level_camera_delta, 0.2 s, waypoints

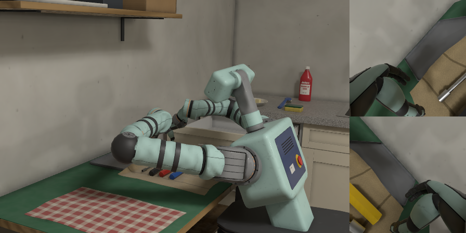R -32 492 1785, -8 100 4, -89 -9 45, 57, tips 13 4 105, 18 74 105, 3 74 105. L -140 491 1576, -8 100 4, 89 8 -45, 57, tips 12 -4 105, 18 -74 106, 3 -74 105. Base. Camera 1369, 1 20 98, 100 -3 0

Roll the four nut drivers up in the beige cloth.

R507532496497500494501t500500500i500500500m500501500 L505533498497500494500t500500500i500500500m500500500 B500500500
